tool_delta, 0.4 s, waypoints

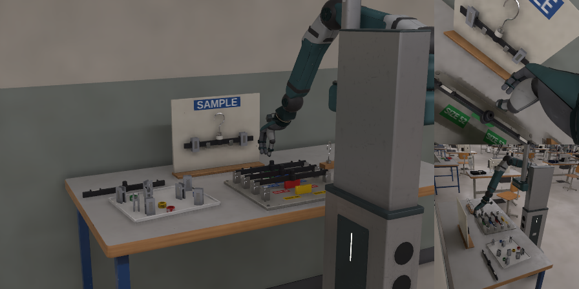R 179 491 1948, -11 99 -5, -43 0 91, 26, tips 15 26 124, 21 67 125, 4 67 126. Base. Camera 593, 0 23 97, 100 1 0

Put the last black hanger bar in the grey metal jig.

R510573533499500499499t501500499i500500500 B500500500
